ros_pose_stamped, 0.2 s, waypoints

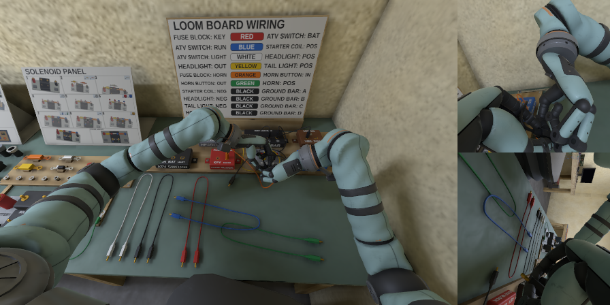R 445 1 116, 46 55 -70, -77 64 0, 0, tips 15 30 90, 16 47 91, 5 38 52. L 448 6 137, -31 -46 -83, -67 73 -15, 6, tips 13 -27 104, 13 -54 105, 6 -37 62. Base. Head 14 43. Camera 120 20 545, 64 18 -74, 24 -97 -2
right_pose: {position: {x: 0.4450, y: 0.0010, z: 0.1163}, orientation: {x: -0.390, y: 0.834, z: 0.163, w: 0.354}}
right_gripper: {position: 0.0002}
right_thumb: {thumb_x: 0.0152, thumb_y: 0.0296, thumb_z: 0.0903}
right_index: {index_x: 0.0155, index_y: 0.0471, index_z: 0.0910}
right_middle: {middle_x: 0.0055, middle_y: 0.0377, middle_z: 0.0525}
left_pose: {position: {x: 0.4476, y: 0.0058, z: 0.1373}, orientation: {x: 0.327, y: -0.899, z: 0.171, w: 0.237}}
left_gripper: {position: 0.0058}
left_thumb: {thumb_x: 0.0127, thumb_y: -0.0269, thumb_z: 0.1043}
left_index: {index_x: 0.0127, index_y: -0.0536, index_z: 0.1050}
left_middle: {middle_x: 0.0056, middle_y: -0.0370, middle_z: 0.0623}
base: {forward: 0.0000, left: 0.0000, turn_left: 0.000}
head: {pan: 0.243, tilt: 0.751}

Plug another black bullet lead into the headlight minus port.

right_pose: {position: {x: 0.4450, y: 0.0011, z: 0.1163}, orientation: {x: -0.390, y: 0.834, z: 0.163, w: 0.354}}
right_gripper: {position: 0.0000}
right_thumb: {thumb_x: 0.0152, thumb_y: 0.0476, thumb_z: 0.0793}
right_index: {index_x: 0.0195, index_y: 0.0295, index_z: 0.0785}
right_middle: {middle_x: 0.0055, middle_y: 0.0378, middle_z: 0.0524}
left_pose: {position: {x: 0.4475, y: 0.0059, z: 0.1373}, orientation: {x: 0.327, y: -0.899, z: 0.171, w: 0.237}}
left_gripper: {position: 0.0008}
left_thumb: {thumb_x: 0.0127, thumb_y: -0.0309, thumb_z: 0.1043}
left_index: {index_x: 0.0126, index_y: -0.0505, index_z: 0.1049}
left_middle: {middle_x: 0.0055, middle_y: -0.0371, middle_z: 0.0618}
